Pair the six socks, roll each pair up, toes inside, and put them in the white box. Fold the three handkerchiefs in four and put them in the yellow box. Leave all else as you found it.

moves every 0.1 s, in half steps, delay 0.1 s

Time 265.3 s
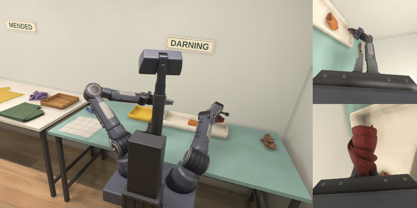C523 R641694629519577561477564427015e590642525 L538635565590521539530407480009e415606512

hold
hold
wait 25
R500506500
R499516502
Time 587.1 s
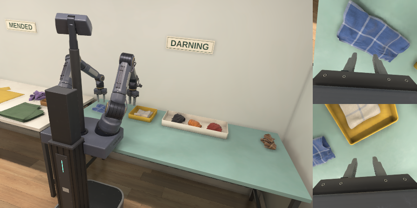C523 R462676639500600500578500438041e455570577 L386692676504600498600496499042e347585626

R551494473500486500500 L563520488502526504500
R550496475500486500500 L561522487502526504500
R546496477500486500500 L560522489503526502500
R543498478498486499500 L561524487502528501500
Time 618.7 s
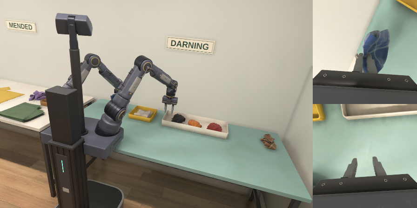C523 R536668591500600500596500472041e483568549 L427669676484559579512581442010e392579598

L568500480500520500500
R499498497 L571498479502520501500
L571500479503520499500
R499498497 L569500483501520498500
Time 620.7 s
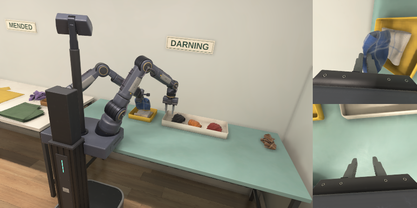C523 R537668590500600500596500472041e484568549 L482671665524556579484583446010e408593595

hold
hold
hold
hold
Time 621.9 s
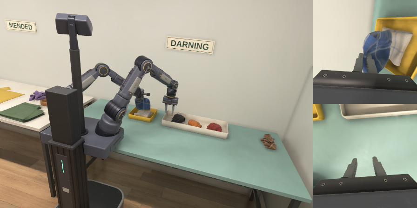C523 R537668590500600500596500472041e484568549 L483671667524556579484583446010e408593595

L509510542
L510512540497500501500
L511516538
L508522536
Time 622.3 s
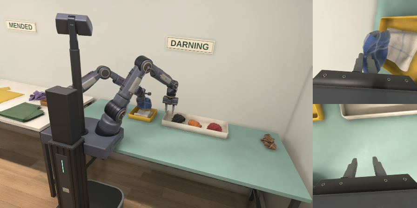C523 R537668591500600500596500472041e484568549 L485673676523558578484582445010e409599601

L506528530498502499500
L505532525
L504536519
L499538504500500500500
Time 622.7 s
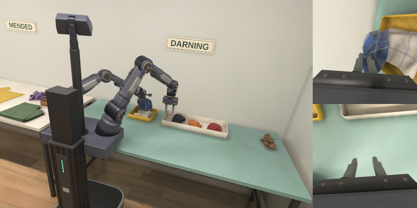C523 R537668591500600500596500472041e484568549 L487680682524559577483581444010e411607606

L494536487
R497496498 L490530472499500502500
L487526465497500501500
L487520461497500501500
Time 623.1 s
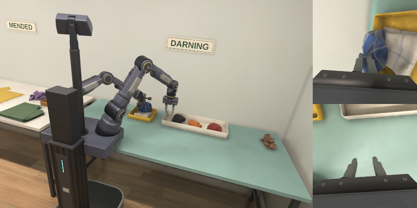C523 R537668590500600500596500472041e484568549 L486687680523559577483581443010e413610605

L484520459494500501500
L484518459493500503500
L484522459491500503500e494492501
L487526461489500502500
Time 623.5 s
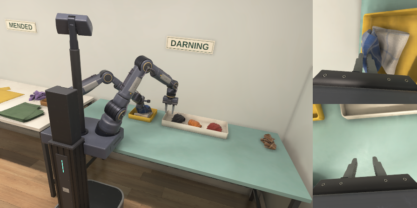C523 R537668590500600500596500472041e484568549 L484692671523562575482578440010e414607602

L487530465489498502500
L488532468491500503500
L489536469491500503500
L490538472491500503500
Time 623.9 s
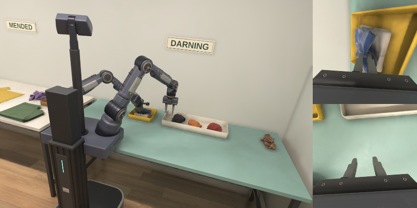C523 R537668590500600500596500472041e483568549 L482699664521568570480573435010e413607602

L491540477491500503500
L492542480491500503500
L492540483492500502500
L495524490494500501500
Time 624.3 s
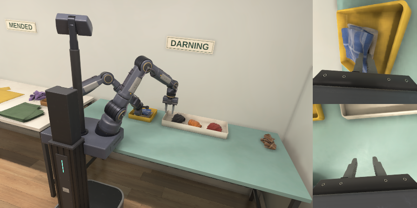C523 R537668590500600500596500472041e483568549 L480708660519573565479568430010e414610603

L496508495
hold
hold
L499496502501500498522
L499492504
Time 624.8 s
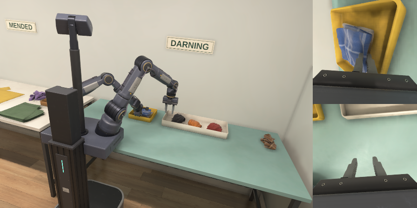C523 R537668590500600500596500472041e483568549 L480710659519575564478567429010e415612603

L499492504
L499492504
L499492504
L499492504
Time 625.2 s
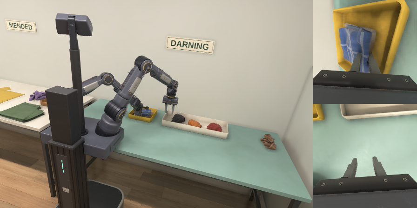C523 R537668590500600500596500472041e483568549 L480709660519574564479567429027e414612604

L498494503
hold
L498498499
hold
L498496496
L494482484
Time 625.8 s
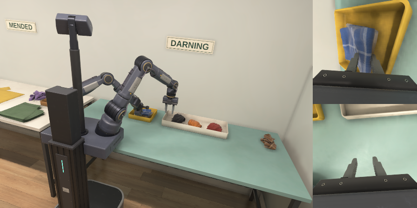C523 R537668590500600500596500472041e483568549 L481708661519574564479567429032e414612604

L490466472499500502500
L489456466
L489454466
L489454469
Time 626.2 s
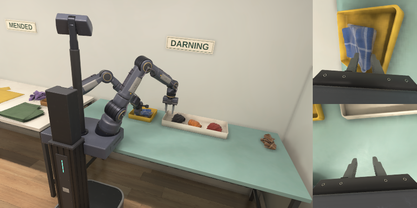C523 R537668590500600500596500472041e483568549 L479702656519575564478567429032e412606602

L490452472
L489450476
L493452478
L494468487
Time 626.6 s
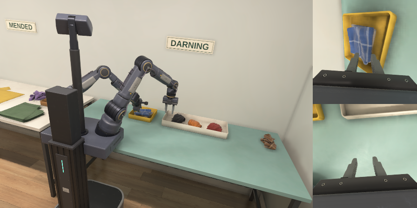C523 R537668590500600500596500472041e483568549 L478693651519575564478566428032e409597599

hold
hold
hold
hold
R496500509500500500483 L465480499504508501523
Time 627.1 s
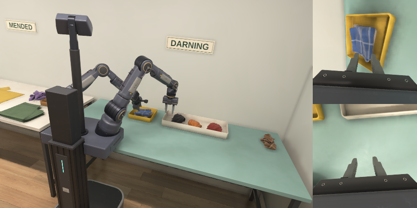C523 R537668591500600500596500472041e484568549 L477689649519575564478566428032e408594598

R496502521 L433462499509514501500
R493502529 L415452499511518502500e445430485
R494502532 L413454498511518505500e442436486
R493502533 L415458499511516505500
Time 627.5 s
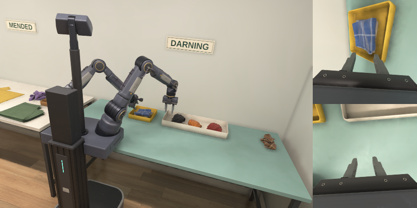C523 R536669594500600500596500472034e484569551 L467683649524572566472570434054e400584595

R491502532500500500500 L416462497511516502500
R488504533 L413462498511516502500
R487504535 L412466500511516505500
R487504535 L416472500513518506500
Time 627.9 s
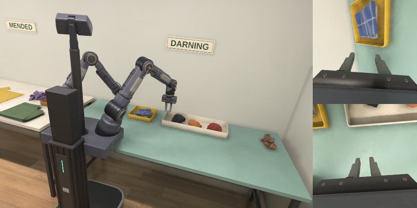C523 R535670601500600500596500472024e485571556 L449675649530567568463574444055e387573592

R489504536 L422474499514520507500
R488502533 L436478499518522509500
R486502532 L446482498521524511500
R483504534 L449484498523526513500
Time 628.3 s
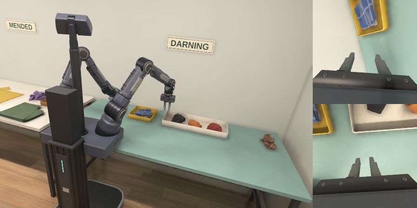C523 R533671609500600500596500472024e485572561 L434670649537562570452576457055e374566592

R481504536 L448484499523528513500
R480504537 L446484498522528514500
R480504537 L449486498520526513500
R480504535 L454486497520522510500
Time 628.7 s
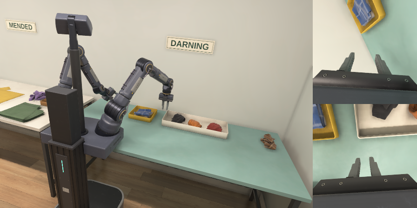C523 R530672616500600500596500472024e485574565 L423667648545555571438576481055e364564595

R481504528 L462492496516520508500e451502520
R485502526 L464492496515518510500e425514542
R486502522 L469496496512516508500e404526559
R485502519 L469492499511514505500e392536559
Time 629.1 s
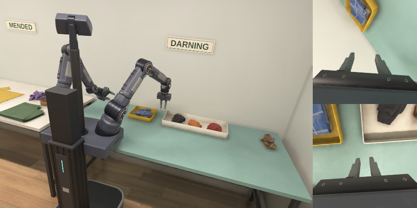C523 R526673623500600500596500472024e484576569 L415665648552550570431572500055e351565599

R488500518 L472494499511512505500e397544552
R488500518 L475492498511512505500e394552545
R488502518 L476494496510512507500e392562541
R486502522 L471492497512514508500e382574535
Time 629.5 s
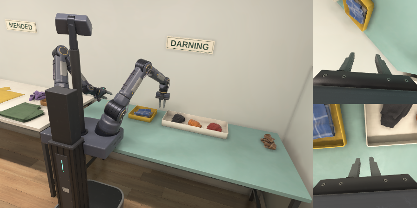C523 R524674627500600500596500472024e483577572 L410664647556547568428569512055e330573610

R486502522 L469492499513516506500e380580522
R485502523 L468490498514516504500e383582507
R483506530 L461488498516520508500e376592486
R479506536 L452488497521524511500e369596462
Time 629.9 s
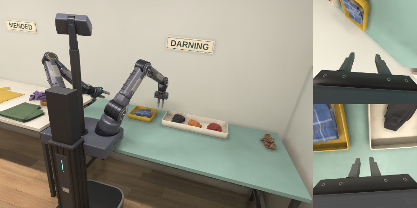C523 R521675632500600500596500472024e482579575 L404662647561544566427563525055e306588614

R476506540 L449488498524526511500e384584441
R476506540 L450488496524526511500e403566425
R478506538 L452490497523526513500e422546418
R480506537 L454492497525528514500e441528418
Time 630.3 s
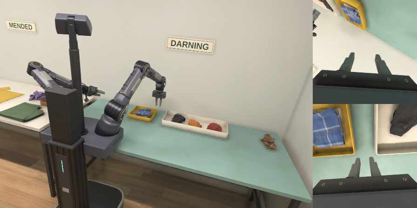C523 R517676641500600500596500472024e481582581 L394660647569540561429552547055e282605603

R483506534 L457492496523528513500e459514423
R484508532 L457492496523528513500e469508427
R482508538 L454492497523526508500
R478510545 L449490498527526503500
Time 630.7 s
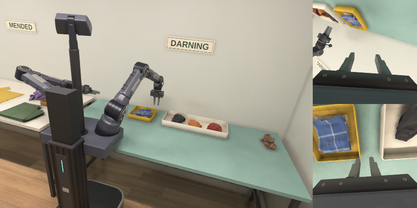C523 R513678648500600500596500472024e479585586 L385658646576537553436536568055e273608586

R475510548 L446490498527524499500
R477510550 L447490497528524497500
R480510549 L450490496528526497500
R480512545 L454490497528526497500
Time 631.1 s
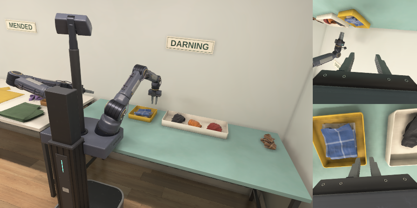C523 R508680659500600500596500472024e477592593 L374657646585528545449520584055e267615572

R483512541 L457492496528526497500
R483510537 L459494497527524496500
R490506522 L475496498518516498500
R496502509
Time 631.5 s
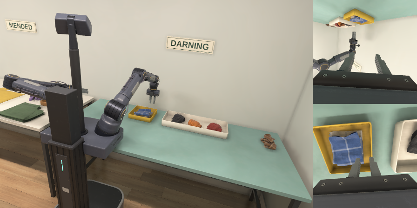C523 R504683668500600500596500472024e475599599 L364655646592518533465503594055e266619567

hold
hold
hold
hold
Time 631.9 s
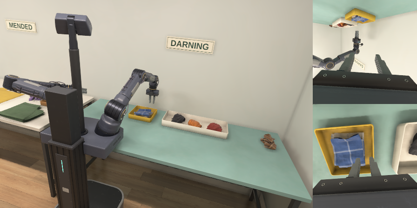C523 R503683669500600500596500472024e475600600 L363655646593517531468500595055e265619567

R502498497 L502498497
R505498496 L505498496
hold
hold
hold
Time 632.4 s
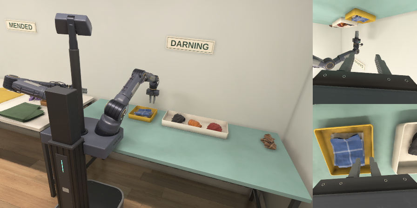C523 R504683669500600500596500472024e475600600 L363655646593517531468500595055e265619567

B500499500
B500496500
B500492500
R502500497 B500487500
B500482500
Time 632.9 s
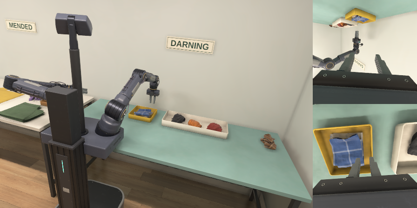C523 R505683669500600500596500472024e476600599 L365655645593517531468500595055e267619566

B500477500
B500472500
B500467500
B500463499
